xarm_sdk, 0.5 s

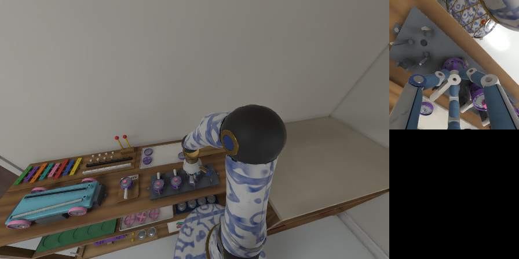R 364 62 852, -2 -3 -100, -20 98 -2, 19, tips 0 -17 147, 16 9 147, -15 8 146. Base. Camera 22 133 1486, 73 -17 -66, -22 -98 0
arm.set_servo_cartesian([363.5, 62.2, 852.3, -178.6, -1.3, -168.7])
arm.set_gripper_position(116)
arm.move_thumb(0.0, -17.3, 146.7)
arm.move_index(16.0, 8.9, 146.9)
arm.move_middle(-15.5, 8.5, 146.4)
base.move(0.0, 0.0, 0.0)

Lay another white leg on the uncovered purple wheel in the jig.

arm.set_servo_cartesian([364.0, 61.8, 848.4, -178.5, -1.9, -168.4])
arm.set_gripper_position(25)
arm.move_thumb(0.0, -9.3, 143.1)
arm.move_index(9.6, 1.7, 143.5)
arm.move_middle(-11.1, 4.3, 144.1)
base.move(0.1, 0.1, 0.0)
